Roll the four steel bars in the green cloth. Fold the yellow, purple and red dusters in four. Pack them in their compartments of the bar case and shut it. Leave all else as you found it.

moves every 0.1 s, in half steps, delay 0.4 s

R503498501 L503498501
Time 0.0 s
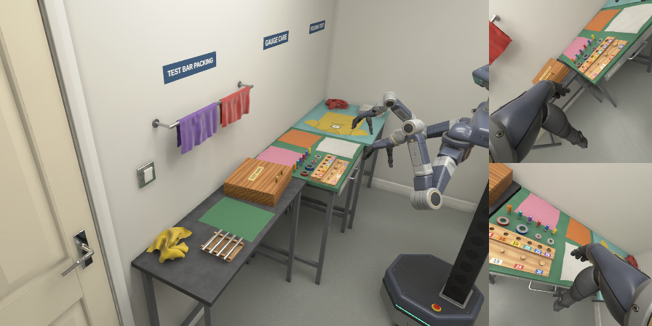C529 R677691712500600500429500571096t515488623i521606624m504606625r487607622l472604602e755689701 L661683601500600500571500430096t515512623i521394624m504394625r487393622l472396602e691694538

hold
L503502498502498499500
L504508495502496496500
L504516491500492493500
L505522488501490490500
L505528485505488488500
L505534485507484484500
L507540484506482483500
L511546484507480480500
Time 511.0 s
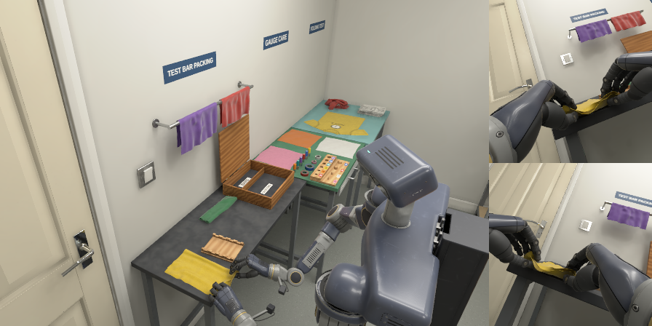C529 R495749488412547499454415527001t515539625i521555625m504556625r487552622l472555610e603710526 L483749468457547577546585474003t515462624i521446625m504443625r488448622l472446610e555734357

Rt500503498i500496498m500493499 Lt500497498m500506499
Rt500512497i499493498m500497498 Lt501487496i499507498m500504498
Rt501520493i498490496m500496496 Lt502479493i498511496m501505497
Rt502527490i498485495m501495496 Lt503473490i498513495m501506496
hold
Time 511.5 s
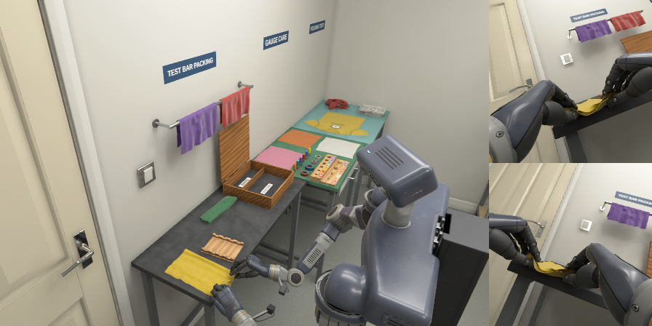C529 R495750488412547499454415527000t516538626i522552626m504552627r487547621l473549609e603711526 L483750468457547577546585474000t515462626i522448626m504448627r488453621l472451610e555734357

hold
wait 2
R500490500499500498500 L502490499499500498500
R498480501497500495500 L500482500498500497500
R500470500495500491500 L500476500496500493500
R500464500494500490500e508480518 L502470499495500491500
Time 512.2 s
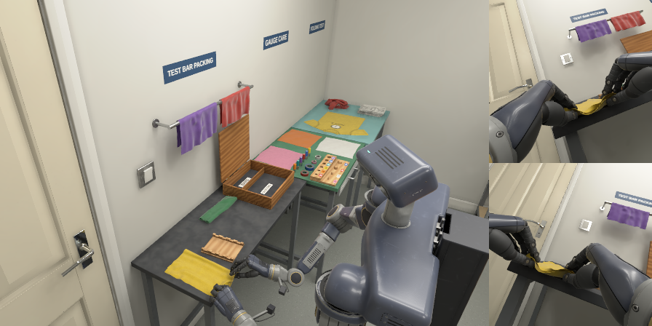C529 R495750488412547499454415527000t516539626i523553626m505553626r487547621l472549609e603711526 L483749468457547577546585474000t514461626i521448626m504449626r488453621l472451610e555734357

R500460500493500488500e507476519 L502464499494500490500
R502460499493500488500e508476518 L502462499493500488500
R503462498492500486500 L503460498492500486500
R505464497492500486500 L507460496491500484500
R507464496492500486500 L509458495491500484500
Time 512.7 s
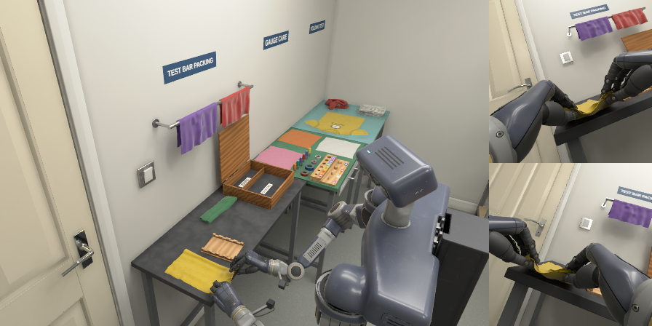C529 R495743489415553497448420530000t516539626i523553626m505553626r487547621l473549609e605706530 L483744468460552575551581471000t514461626i521448626m504449626r488453621l472451610e558734357

R507464496493500488500 L509458495492502486500
R508466493493500488500 L508462493492500486500
R508464493492500486500 L510462494491500484500
R510462494492500486500 L509462492492500486500
R510462494492500486500 L510462494493500488500
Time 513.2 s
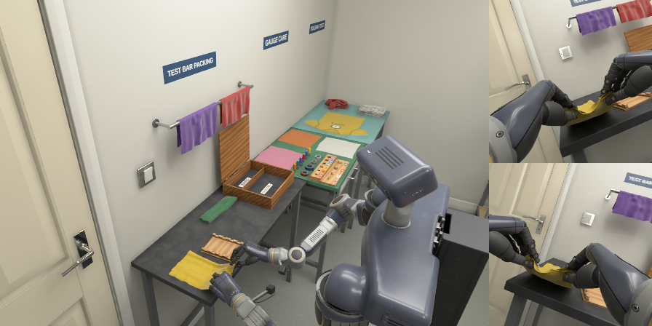C529 R496735488422563493439429535000t516539626i523553626m505553626r487547621l473549609e607701533 L484735468467562571560572465000t514461626i521448626m504449626r488453621l472451610e565736363

R509466492493500488500 L509466492493500488500
R509468492494498490500e482446517 L509470492493500488500
R508474493495498491500e465418519 L508476493495500491500
R507480496496500493500e454400516 L507482496497500495500
R503488498e466432506 L503490498498500497500
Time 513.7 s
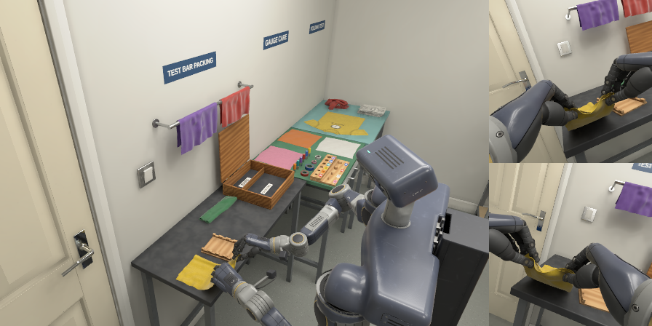C529 R498725487431571488431440540000t516539626i523553626m505553626r487547621l473549609e605692538 L487725466476571566569561460000t514461626i521448626m504449626r488453621l472451610e566737370

hold
hold
hold
hold
hold
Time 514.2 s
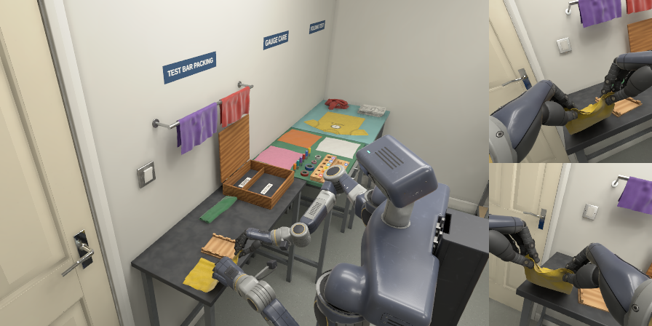C529 R500720486436575484427447542000t516539626i523553626m505553626r487547621l473549609e597673542 L488720465481575563573554458000t514461626i521448626m504449626r488453621l472451610e564738376

R502500496 L501498497
hold
R501498497
hold
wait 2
R502492499e497488499 L502492499e498492501
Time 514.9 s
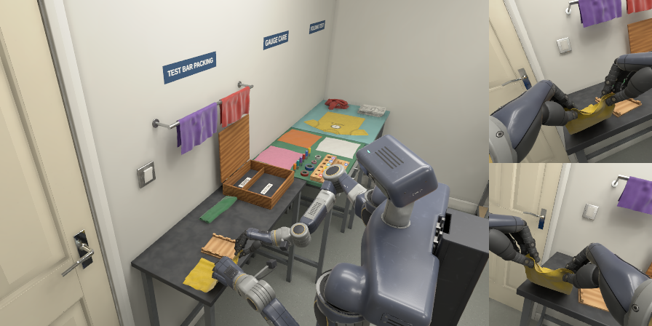C529 R500720485436575484427447542000t516539626i523553626m505553626r487547621l473549609e597673542 L488720465482575563573553458000t514461626i521448626m504449626r488453621l472451610e564738376

R502478499e497476499 L502478499e498480501
R502464496e497464499 L502464499e500466500
R503454498e498456501 L503454498e499458503
R502446499e498444501 L503444498e497458511
R502450499e498450501 L501450497e498460508
R501456497e498458501 L499458498e499460503
R501456497e497456499 L502458499e499460503
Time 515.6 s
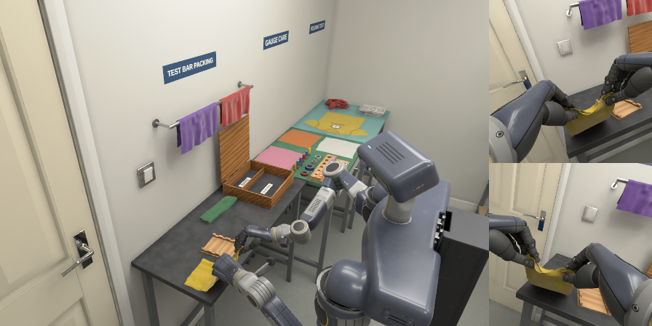C529 R500715485436575484427447542000t516539626i523553626m505553626r487547621l473549609e597668542 L488715465481575563573553458000t514461626i521448626m504449626r488453621l472451610e564733376

R502456499e497456499 L502456499e499460503
R502460499e500462500 L502460499e501460502
R502460499e500462500 L501460497e501460502
R502460499e500462500 L503460498e500460500
R501460497e500464500 L501460497e500460500
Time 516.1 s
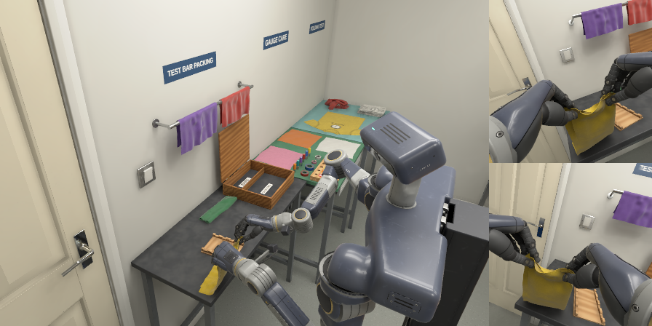C529 R500702485436575484427447542000t516539626i523553626m505553626r487547621l473549609e596654542 L488702465481575563573553458000t514461626i521448626m504449626r488453621l472451610e564722377

R501462497e502468499 L501462497e500460500
R502470499e502470499 L502470499e501460495
R502482499e500480500 L502484499e502470492
hold
hold
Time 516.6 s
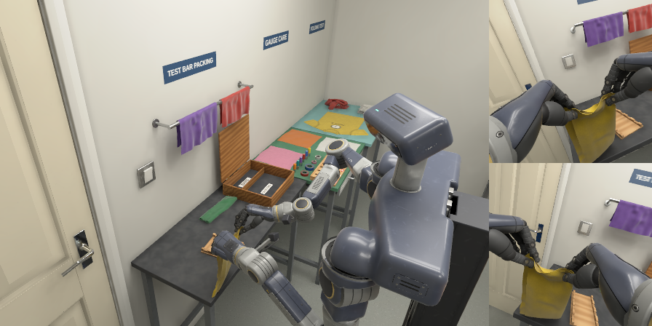C529 R500691485436575484427447542000t516539626i523553626m505553626r487547621l473549609e596644542 L488691465481575563573553458000t514461626i521448626m504449626r488453621l472451610e564711377

hold
L502496499
hold
hold
hold
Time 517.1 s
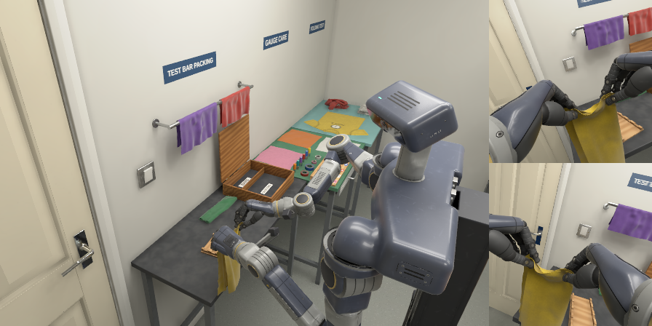C529 R500687485436575484427447542000t516539626i523553626m505553626r487547621l473549609e597640542 L488688465482575563573553458000t514461626i521448626m504449626r488453621l472451610e564705376

hold
hold
hold
hold
hold
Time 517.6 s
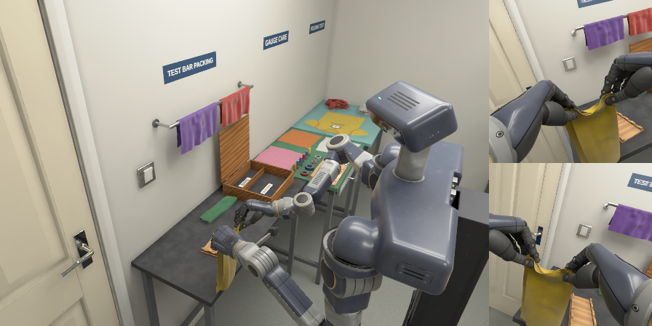C529 R500687485436575484427447542000t516539626i523553626m505553626r487547621l473549609e597640542 L488687465481575563573553458000t514461626i521448626m504449626r488453621l472451610e564705376

hold
hold
hold
hold
hold
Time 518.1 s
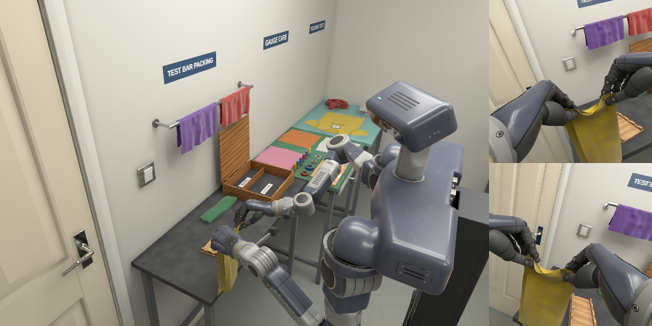C529 R500687485436575484427447542000t516539626i523553626m505553626r487547621l473549609e597640542 L488687465482575563573553458000t514461626i521448626m504449626r488453621l472451610e564705376

hold
hold
hold
hold
hold
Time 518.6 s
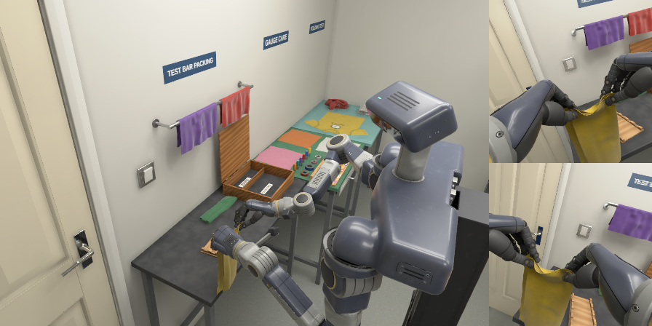C529 R500687485436575484427447542000t516539626i523553626m505553626r487547621l473549609e597640542 L488687465482575563573553458000t514461626i521448626m504449626r488453621l472451610e564705376

B500498500
B500492500
B500484500
B500475500
B500467500
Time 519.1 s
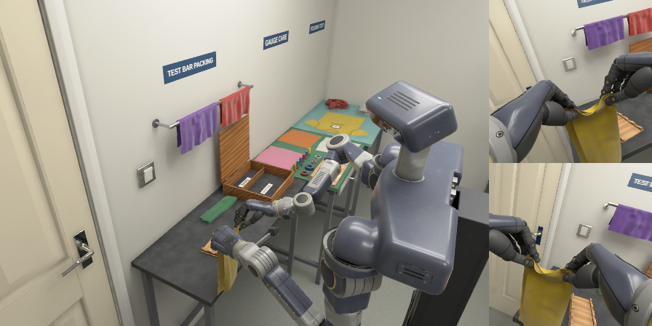C529 R500687485436575484427447542000t516539626i523553626m505553626r487547621l473549609e597640542 L488687465482575563573553458000t514461626i521448626m504449626r488453621l472451610e564705376

B500460501
B500453501
B500447501
B500443500
B500440500
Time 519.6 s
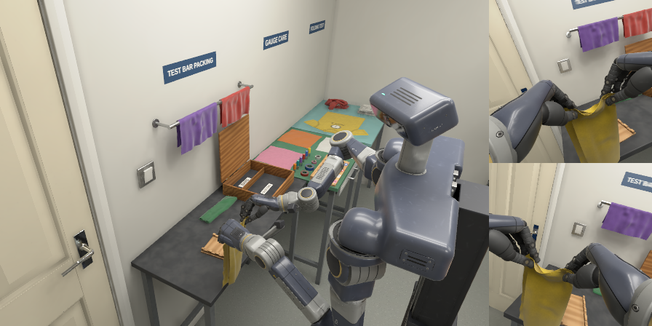C529 R506687496436575485427447542000t516539626i523553626m505553626r487547621l473549609e602640550 L495687475482575563573553458000t514461626i521448626m504449626r488453621l472451610e570705385

B500436501
B500434501
B500434501
B500435501
B500437501
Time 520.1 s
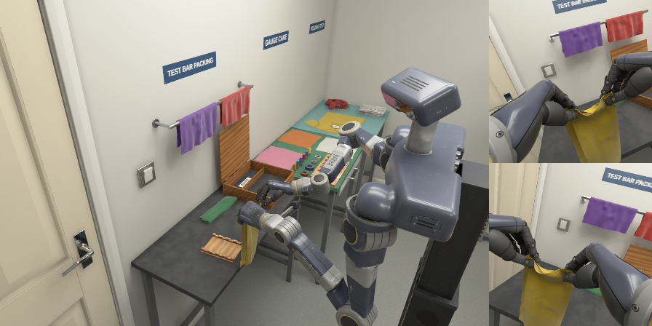C529 R522687522436575484427447542000t516539626i523553626m505553626r487547621l473549609e617640575 L510687501481575563573553458000t514461626i521448626m504449626r488453621l472451610e585705409

B500439501
B500443500
B500448500
B500455501
B500461501
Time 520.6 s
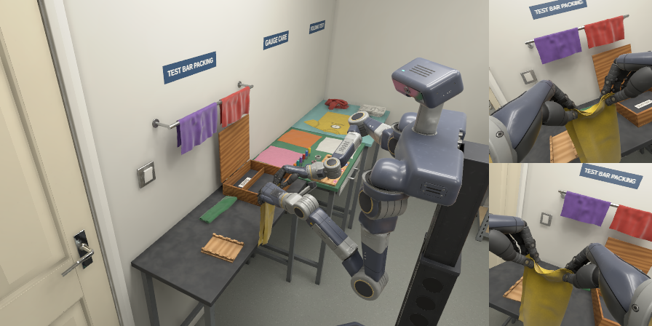C529 R540687552436575484426447542000t516539626i523553626m505553626r487547621l473549609e635640606 L529687532481575563573553458000t514461626i521448626m504449626r488453621l472451610e603705440

B500468500
B500476500
B500485500
B500493500
hold
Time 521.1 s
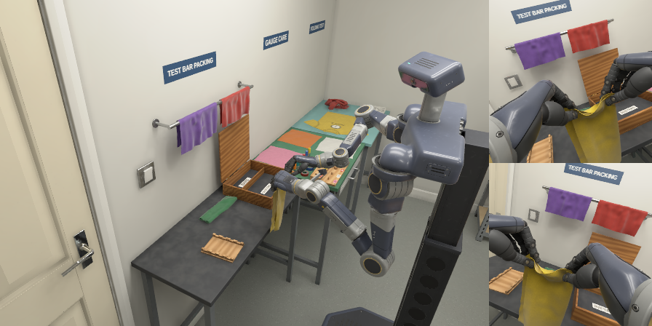C529 R553687574436575484426447542000t516539626i523553626m505553626r487547621l473549609e648640629 L542687554481575563574553458000t514461626i521448626m504449626r488453621l472451610e617705463

hold
hold
hold
hold
hold
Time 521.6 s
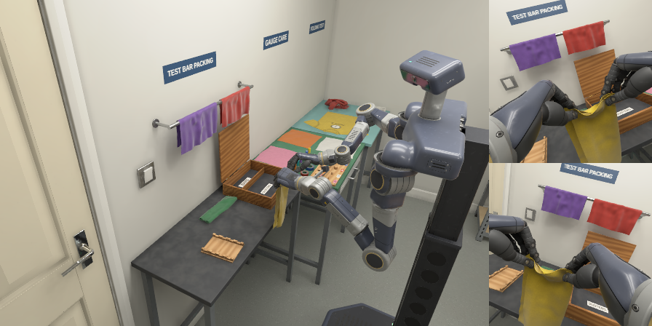C529 R556687578436575484426447542000t516539626i523553626m505553626r487547621l473549609e652640635 L544687558481575563574553458000t514461626i521448626m504449626r488453621l472451610e621705469

hold
hold
hold
hold
hold
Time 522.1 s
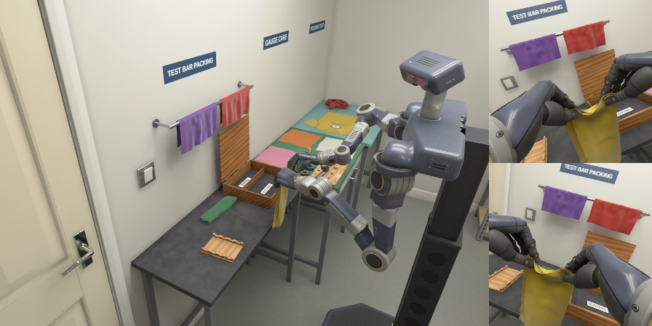C529 R556687578436575484426447542000t516539626i523553626m505553626r487547621l473549609e652640635 L545687558481575563574553458000t514461626i521448626m504449626r488453621l472451610e621705469

hold
hold
R502508499 L502508499
R503518501499500498500 L503518501499500498500
R502528503 L502528503
R500532504499500498500 L500534504499500498500
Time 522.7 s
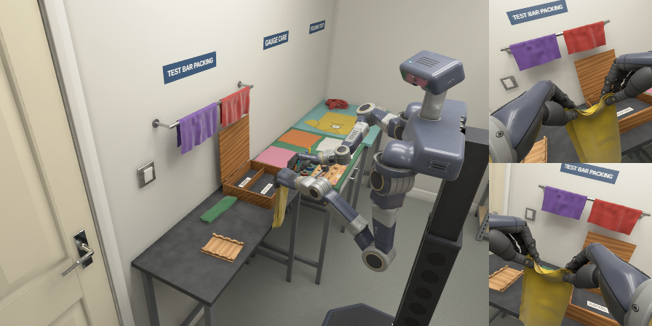C529 R556687578436575484426447542000t516539626i523553626m505553626r487547621l473549609e652640635 L545687558481575563574553458000t514461626i521448626m504449626r488453621l472451610e621705469

R499536505499502498500 L499536505499502498500
R499536505498502497500 L497536506498502497500
R496532505 L493532504498500497500
R491526505498500497500 L491524505498500497500
R486520508497500495500 L484520509498500497500
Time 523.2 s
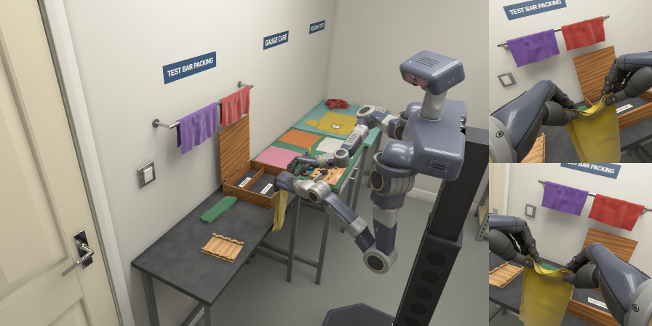C529 R556693579437576483426448542000t516539626i523553626m505553626r487547621l473549609e653643635 L544693559482576562574552458000t514461626i521448626m504449626r488453621l472451610e622705467

R478514513497500495500 L478518513497500495500
R471512517497500495500 L470514516497500495500
R466512520497500495500 L465510519497500495500
R465512519499500494500e472482496 L466512520497500495500
R466512518500500496500e455464491 L466512518498500497500
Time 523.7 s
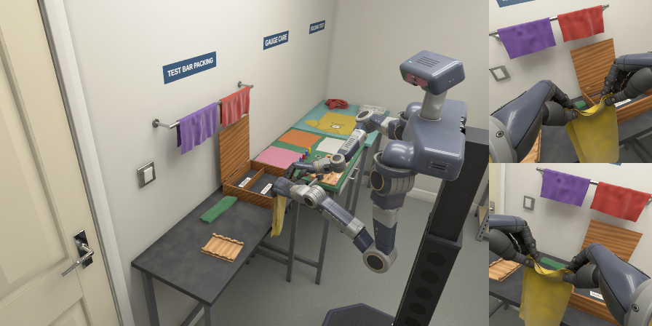C529 R554701581440578482424451544000t516539626i523553626m505553626r487547621l473549609e652647634 L542701561485578561575549456000t514461626i521448626m504449626r488453621l472451610e621705469

R468512517498500497500e445444489 L468512517498500497500
R469510518498500497500e440440482 L468510517498498497500
R469510518498502497500e446448479 L469510518498498497500
R469510518498502497500e451462476 L468512517498500497500
R469510518498500497500e460472479 L470512516
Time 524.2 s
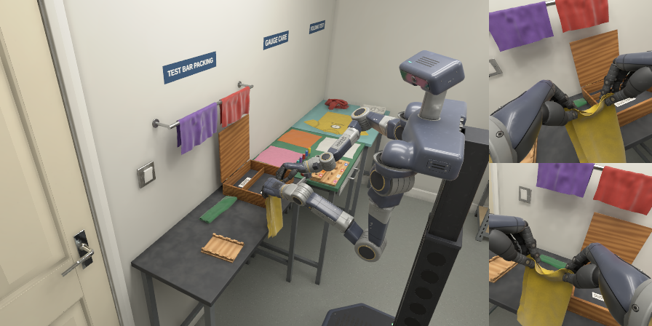C529 R544705586444580480422456545000t516539626i523553626m505553626r487547621l473549609e645643633 L533705566489580559578544455000t514461626i521448626m504449626r488453621l472451610e617705482

R469508518e468484482 L471510517499500498500
R471510517498500497500e475494485 L471510517498500497500
R471512517e477500485 L469512518
R471512517501500497500e480508489 L469512518499498498500
R470512516501500497500 L470512516499498498500
